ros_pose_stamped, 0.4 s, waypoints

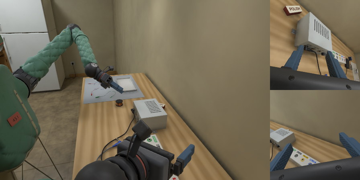R 735 -418 275, 72 66 -22, 69 -71 14, 110. L 642 146 150, 77 -43 -46, -5 -77 63, 53. Camera 618 -721 570, 11 89 -44, 99 -12 0
right_pose: {position: {x: 0.7350, y: -0.4178, z: 0.2752}, orientation: {x: -0.703, y: -0.336, z: -0.599, w: 0.185}}
right_gripper: {position: 0.1100}
left_pose: {position: {x: 0.6425, y: 0.1455, z: 0.1503}, orientation: {x: 0.847, y: 0.121, z: 0.413, w: 0.313}}
left_gripper: {position: 0.0530}

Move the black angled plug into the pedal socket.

right_pose: {position: {x: 0.7343, y: -0.4186, z: 0.2751}, orientation: {x: -0.703, y: -0.336, z: -0.599, w: 0.185}}
left_pose: {position: {x: 0.6610, y: 0.1105, z: 0.0679}, orientation: {x: 0.850, y: 0.187, z: 0.399, w: 0.290}}
